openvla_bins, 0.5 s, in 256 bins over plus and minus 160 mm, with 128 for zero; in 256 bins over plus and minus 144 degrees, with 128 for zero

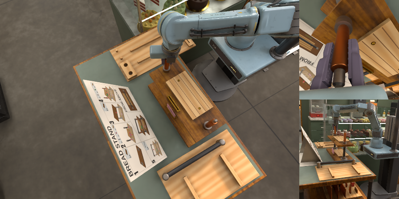R 82 -158 690, 5 32 95, 100 -1 -5, 20. Base. Camera 853, -5 -32 -95

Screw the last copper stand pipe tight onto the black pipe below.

127 133 127 129 138 159 1 128 128 128
